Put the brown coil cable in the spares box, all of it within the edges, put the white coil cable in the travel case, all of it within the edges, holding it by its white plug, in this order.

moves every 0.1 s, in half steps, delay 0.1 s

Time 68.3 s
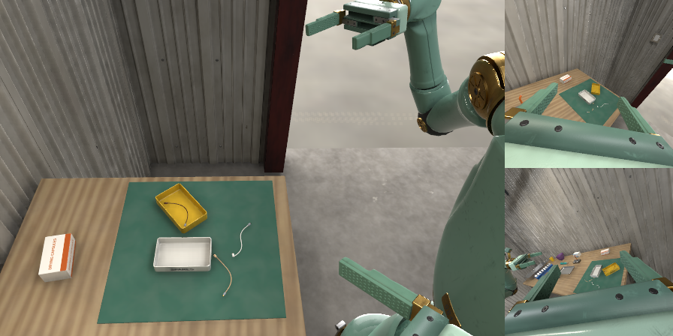C548 R536581403417507445448526581110e615641423 L514583285434529569574506567110e567614194

hold
R496506495502498499500
R485514491505496498482
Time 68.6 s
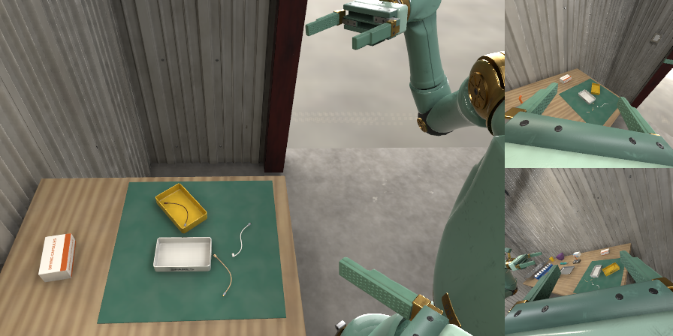C548 R536581403417507445448526581110e615641423 L514583285434529569574506567110e567614194

R468530481511490495500
R452548471517484495471
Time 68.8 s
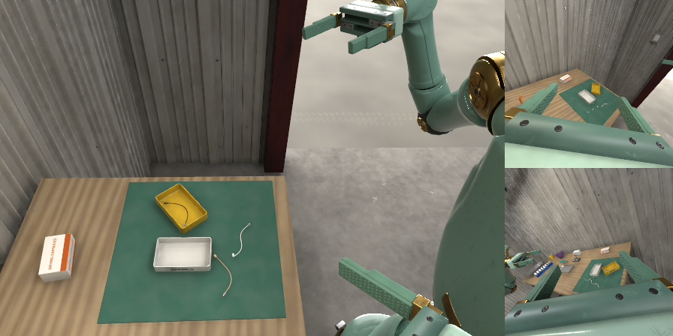C548 R534583402418509443447524581093e615641424 L514584285434529569574506567110e567614194

R440562463521480493500
R434568459523480492485
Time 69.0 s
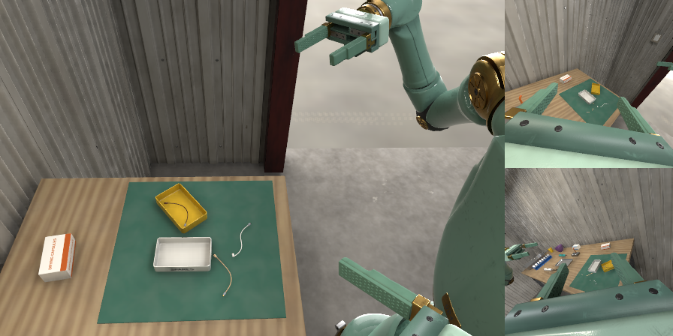C548 R528589398423515439442520579079e614639426 L514584285434529569574506567110e567614194

R431570458524478490500 L502498499
R431570458526478489486
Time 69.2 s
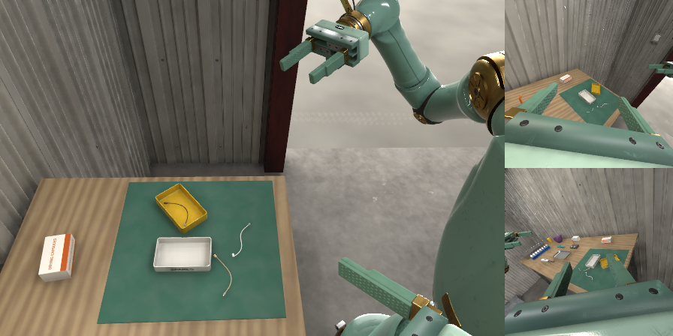C548 R523594395427521435438517576064e612637429 L514584285434529569574506567110e567614194

R431570458526478491500
R433570457525480491486
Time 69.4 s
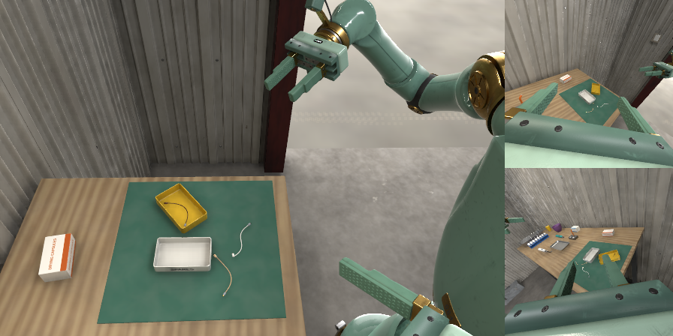C548 R514604389435532431431512571050e607632433 L514583285434529569574506568110e568614194

R431570458525480491500e428458525
R431570458525478491487e418460517
